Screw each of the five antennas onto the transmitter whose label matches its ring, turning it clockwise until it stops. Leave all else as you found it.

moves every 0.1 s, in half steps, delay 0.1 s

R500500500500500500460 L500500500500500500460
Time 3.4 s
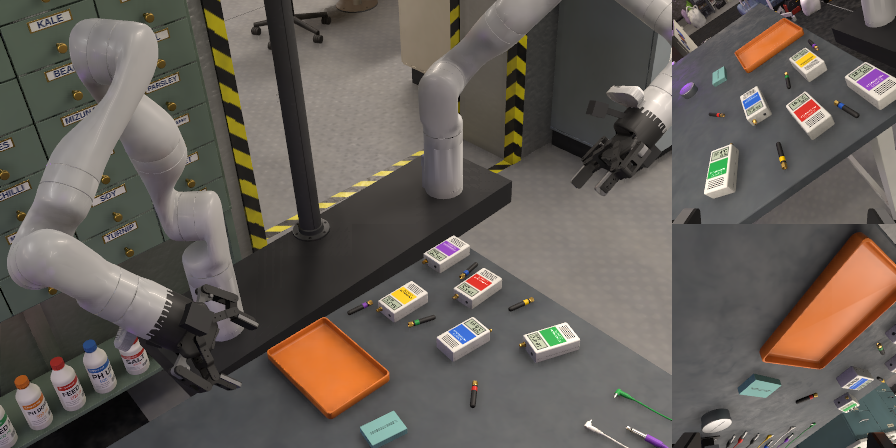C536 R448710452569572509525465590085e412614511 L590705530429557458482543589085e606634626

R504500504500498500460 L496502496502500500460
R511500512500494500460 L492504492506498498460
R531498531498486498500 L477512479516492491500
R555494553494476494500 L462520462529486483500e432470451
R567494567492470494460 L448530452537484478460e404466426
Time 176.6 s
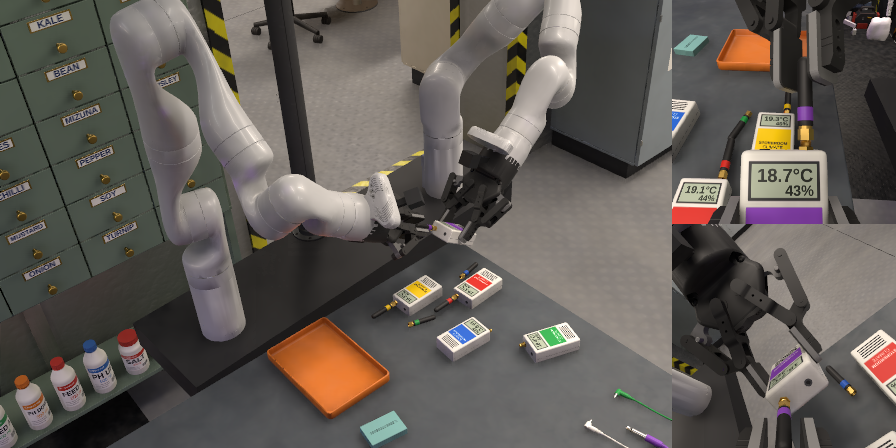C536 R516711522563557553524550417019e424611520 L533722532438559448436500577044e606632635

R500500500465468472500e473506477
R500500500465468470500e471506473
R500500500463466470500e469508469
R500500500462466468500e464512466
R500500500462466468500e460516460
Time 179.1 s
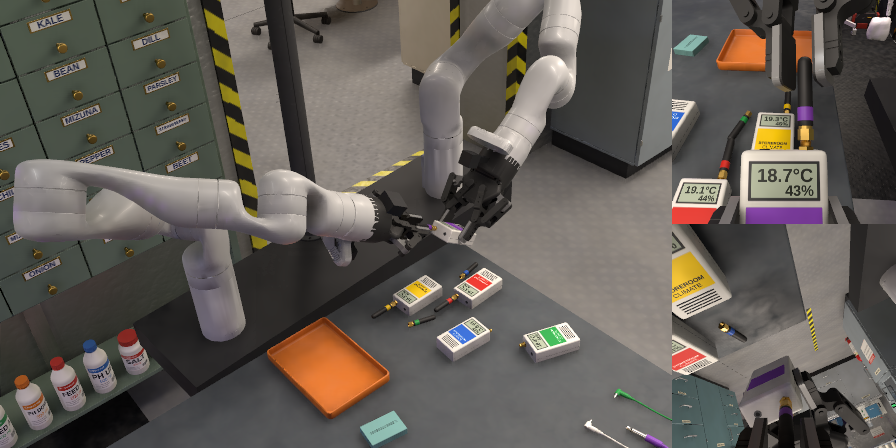C536 R516711522563558552451477584019e390649467 L533722532438559448436500577044e606632635

R500500500448452456500
R502500500448452456500
R500500500448454456500
R500500500450454458500
R500502502452454460500
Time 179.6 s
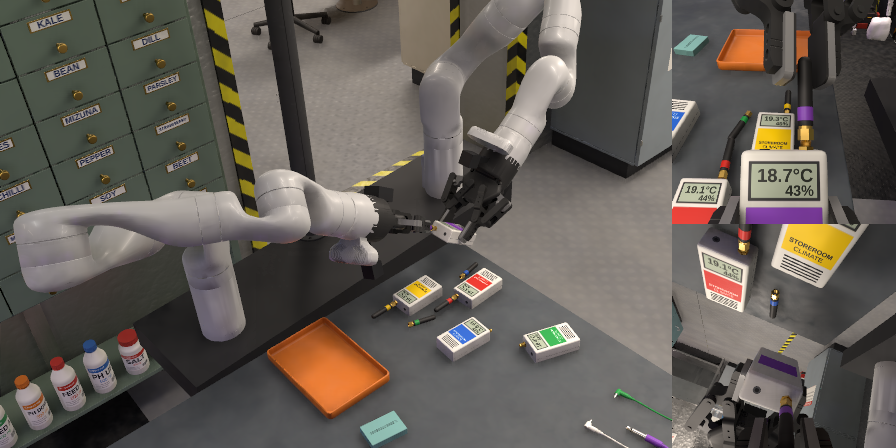C536 R516711522563557553423542548019e391663457 L533722532438559448436500577044e606632635

R502500500452458460500
R500500502452458462500
R500500502454458464500e517554471
R500500498456460464500
R500500500456460464500
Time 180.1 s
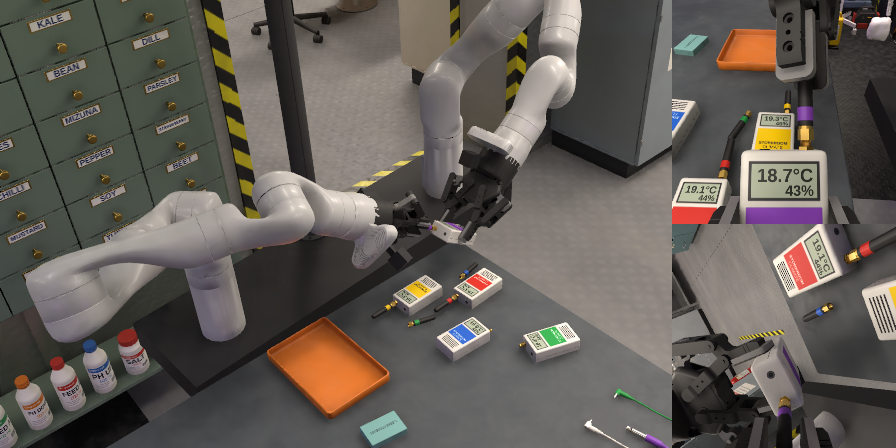C536 R516711522563557552438578489019e394677450 L533722532438559448436500577044e606632635

R500500502458462466500
R500500500465468472500
R500500500475478481500
hold
hold
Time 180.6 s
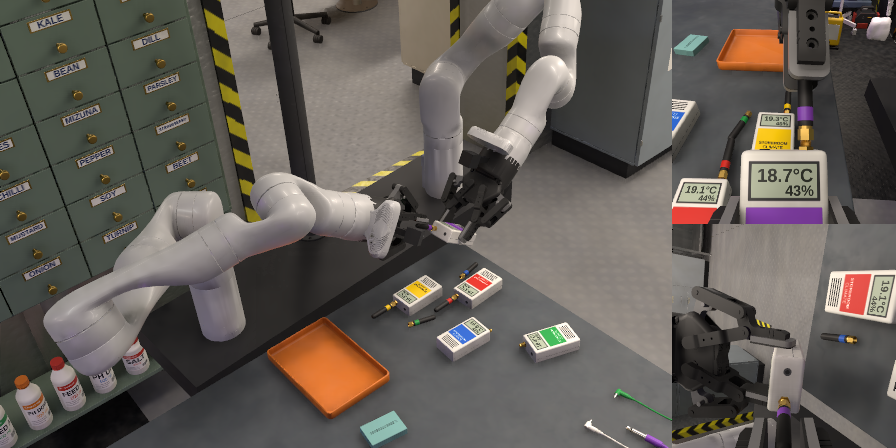C536 R516711522563557553464581455019e398686446 L533722532438559448436500577044e606632635

R500500500500500500481
hold
hold
hold
hold
hold
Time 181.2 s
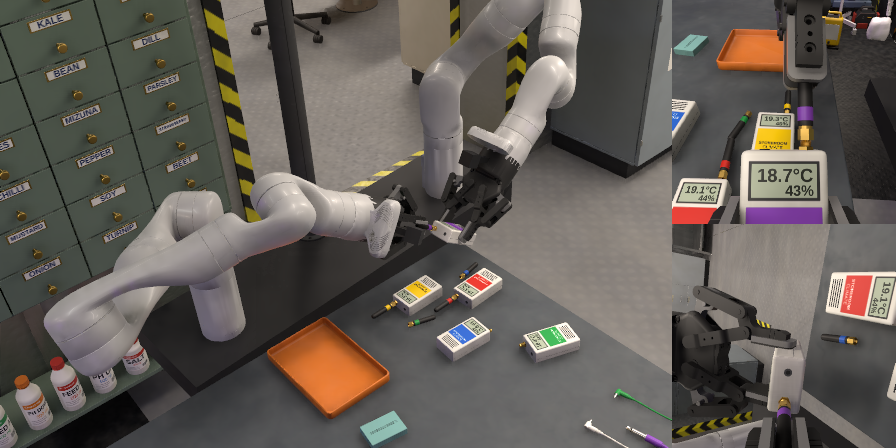C536 R516711522563557553464581454008e398686446 L533722532438559448436500577044e606632635

hold
R500500500510510508500
R500500500523522519500
R500500502533530528500e481452519
R500500500542538534500e477442525
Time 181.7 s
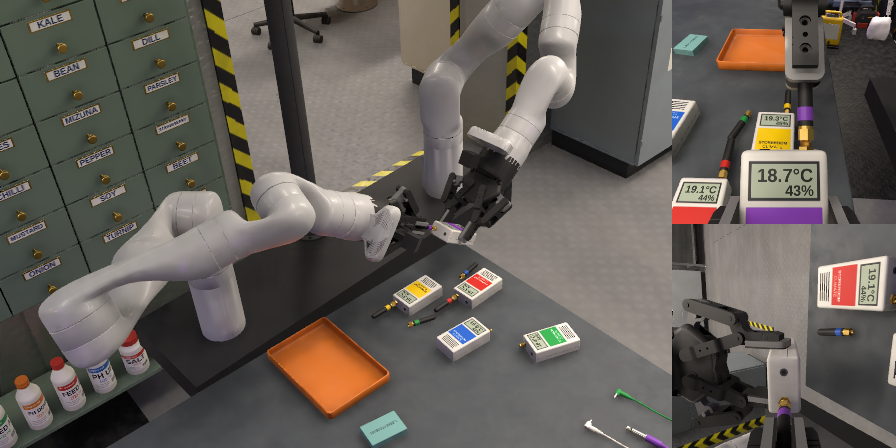C536 R516711522563557552448581474008e396680448 L533722532438559448436500576044e606632635

R500500500546542538500
R500500500546542538500
R500500500546542538500
R500500502546542538500
R500500500546544540500
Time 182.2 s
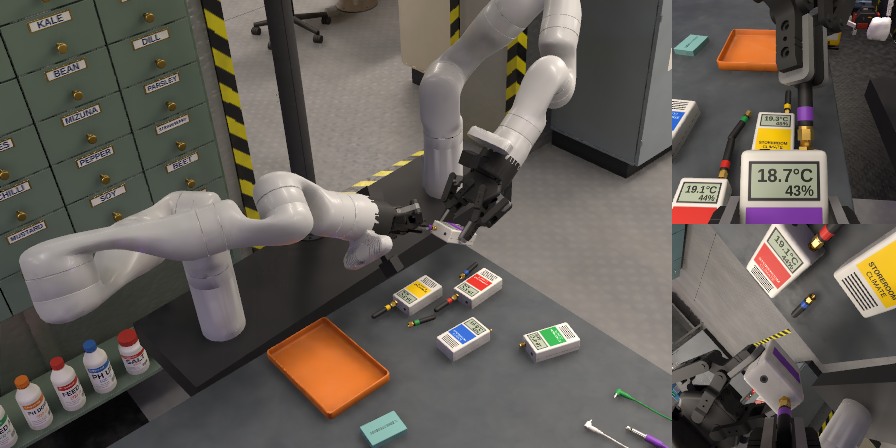C536 R516711522563557553423554534008e391666455 L533722532438559448436500576044e606632635

R500500500548546542500
R500500500550546542500
R500500500552546542500
R500500500552548544500
R500500500552548546500
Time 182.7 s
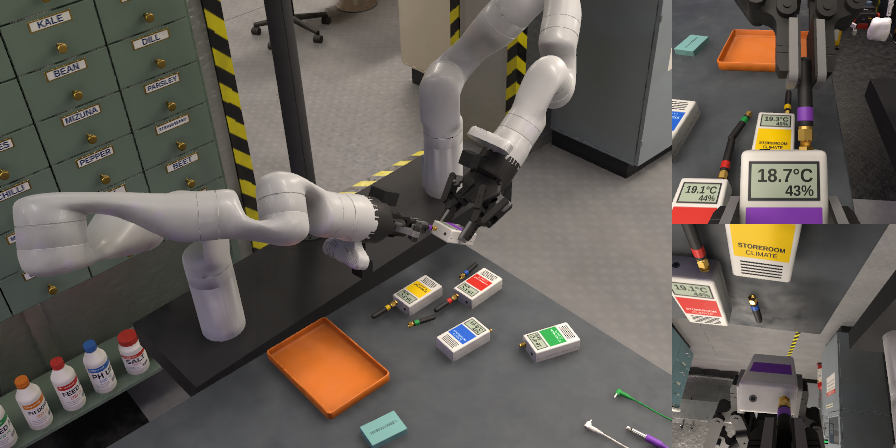C536 R516711522563557553439494579008e390653464 L533722532438559448435500576044e606632635

R500500502552548546500
R500500500552550546500
R500500500554550545500
R500500500554550545500
R500500500552548546500
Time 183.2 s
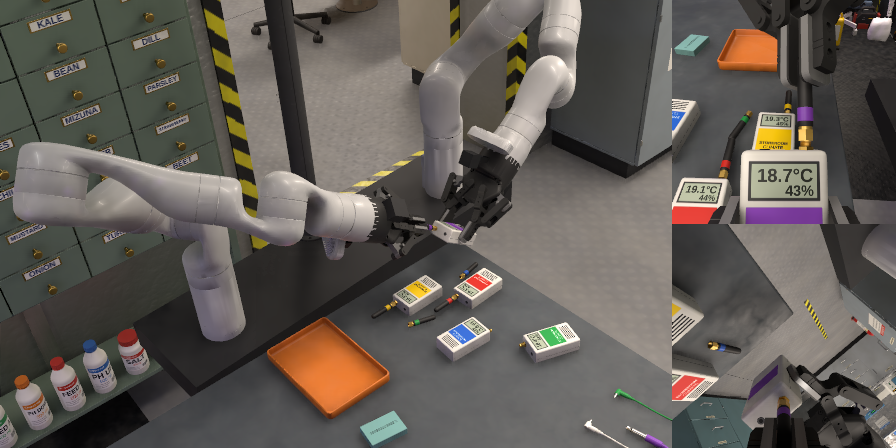C536 R516711522563556553495435575008e391640474 L533722532438559448435500576044e606632635

R500500500550548546500
R502500500550546544500
R502500500548544542500
R500500500548544540500
R500500500546544540500
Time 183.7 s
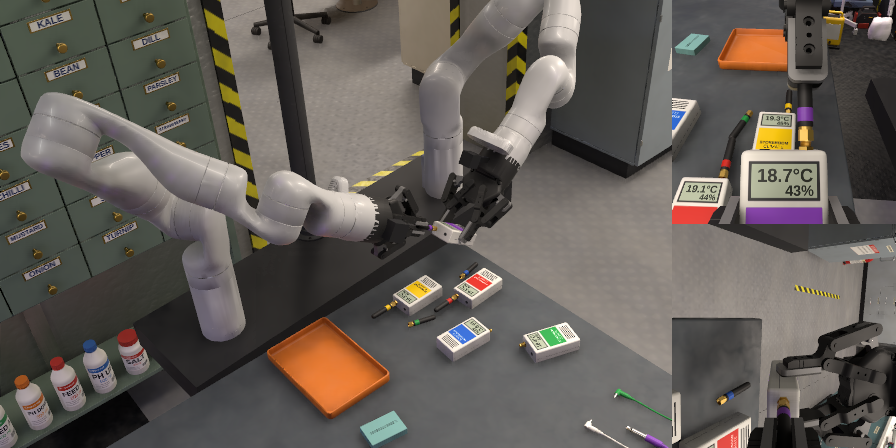C536 R516711522563557553552418526008e396629486 L533722532438559448435500576044e606631635

R500500500546542540500
R500500500544540538500
R500500500542540536500
R500500500540538534500e517480529
R500500500540536534500
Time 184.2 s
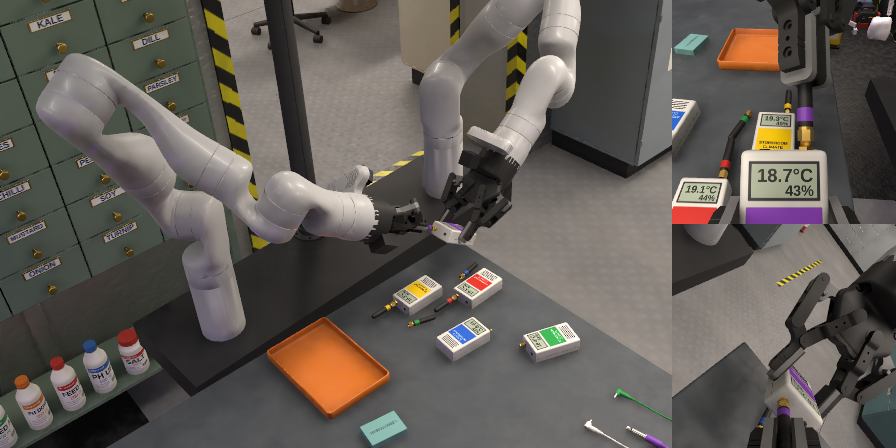C536 R516711522563557552577444469008e402622496 L533722532438559448435500576044e606631635

R500500498540536534500
R500500500540536534500
R500502500538536532500
R500502500538534532500e536478542
R500502500538534534500e547474554
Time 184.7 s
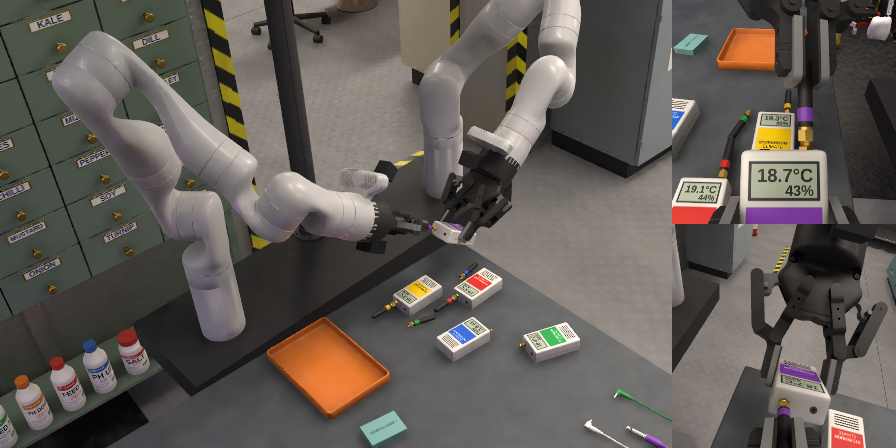C536 R516711522563557553571484432008e406618501 L533723532438559448436500576044e606631635

R500500500538536534500e545476554
R500500500538536534500e540482548
R500500500538536532500e538486538
R500500500535534530500e534490532
R500500500535532530500e529492529
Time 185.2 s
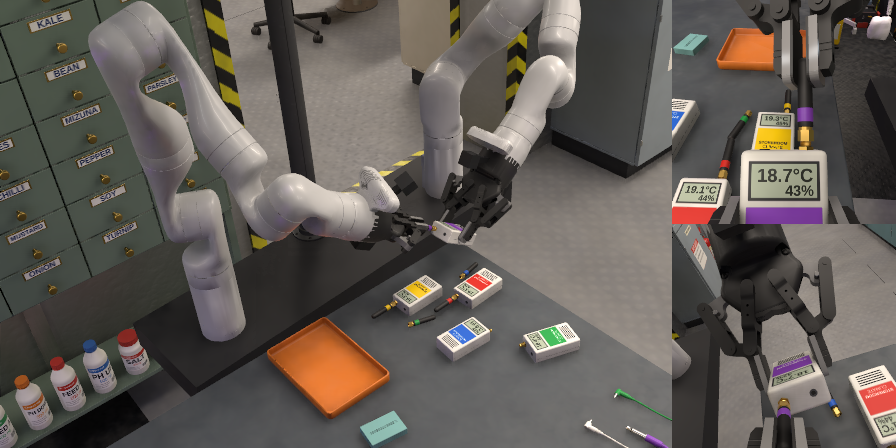C536 R516711522563557552538536415008e419612516 L533722532438559448436500577044e605631635

R500500500535532530500e529494525
R500500500535532530500e525496521
R500500500535532528500e523498519
R500500500535530528500e523498517
R500500500535530528500e523498517
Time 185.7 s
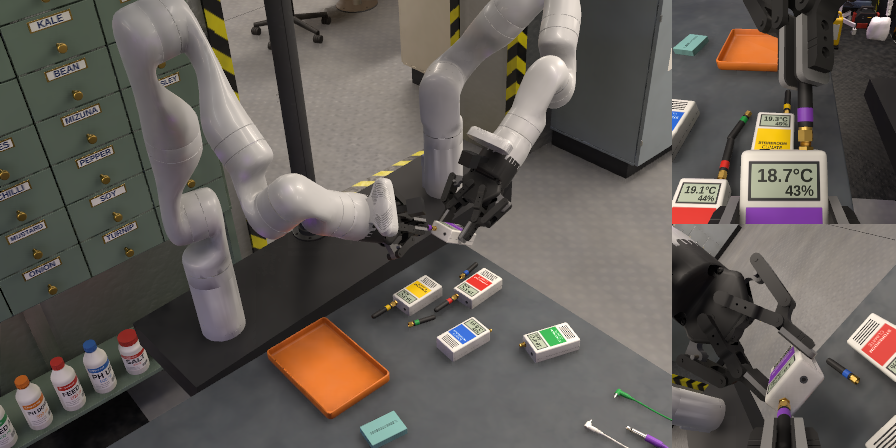C536 R516711522563557552497569428008e426611522 L533722532438559448436500577044e606631635

R500500500533530528500e521498517
R500500500535532528500e521500517
R500500500535532528500e521500515
R500500500533530528500e521500513
R500500500531528527500e521500513
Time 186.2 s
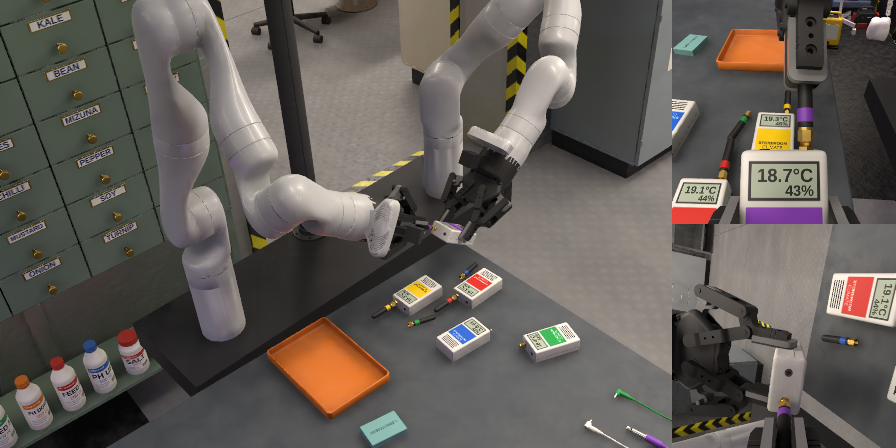C536 R516711522563557552458582461008e432611527 L533722532438559448436500577044e606632635

R500500500523520517500e514500509
R498500500
R498498498502500502500
R498498498
R498500500500500500500
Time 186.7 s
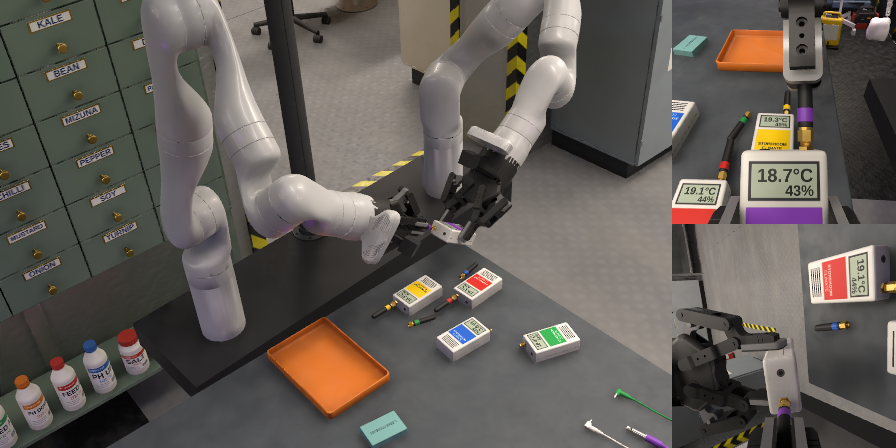C536 R516710522563558553448581473008e434611528 L533722532438559448436500577044e606632635

R498500500
R500498498500500500516
R500498498
hold
hold
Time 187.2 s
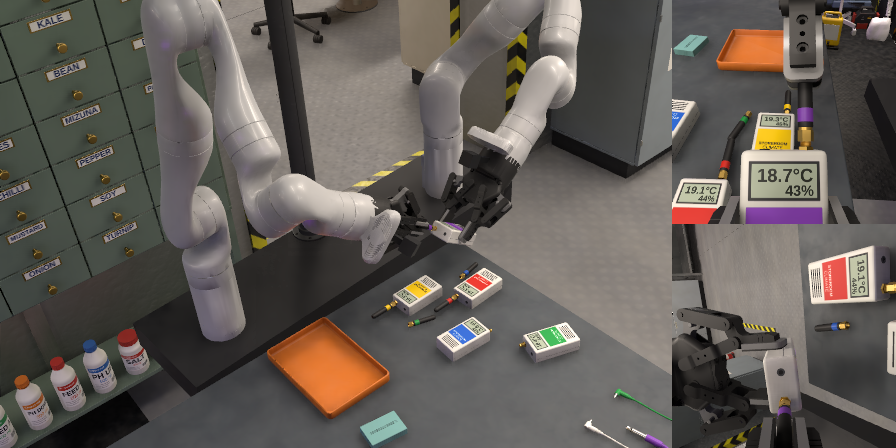C536 R516710522563557552448581473021e434611528 L533722532438559448436500576044e606632635

hold
hold
hold
R496498498 L500500502
R492494494 L502502504
R483484485498500498500 L506506506
